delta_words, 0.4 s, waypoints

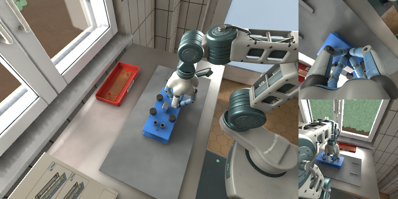R 112 545 384, -1 100 0, -48 0 -88, 18, tips 0 -19 157, 19 0 157, 0 19 157, -19 0 157. Base. Camera 1570, -1 81 59, 100 2 0

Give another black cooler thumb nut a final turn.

R down 8 tipnear 1 cw 55 open 1t500500500i500500501m500500501r500500501 B500500500
